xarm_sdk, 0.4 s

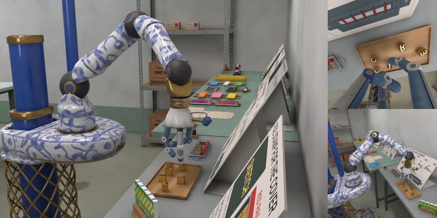R 543 -131 72, 1 1 -100, -61 -79 -1, 36, tips 0 28 103, 21 12 147, -22 13 147. Base. Camera 945 -1113 467, -41 88 -23, 91 42 -2
arm.set_servo_cartesian([543.2, -130.7, 72.2, -179.4, -0.1, -37.7])
arm.set_gripper_position(215)
arm.move_thumb(0.0, 28.2, 102.6)
arm.move_index(21.4, 12.2, 146.6)
arm.move_middle(-21.8, 12.6, 146.6)
base.move(0.0, 0.0, 0.0)

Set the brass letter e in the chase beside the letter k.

arm.set_servo_cartesian([549.3, -237.5, 54.2, -179.8, -0.1, -59.0])
arm.set_gripper_position(214)
arm.move_thumb(0.0, 28.0, 102.6)
arm.move_index(22.1, 12.6, 146.5)
arm.move_middle(-21.4, 13.0, 146.3)
base.move(0.1, -0.1, 0.0)
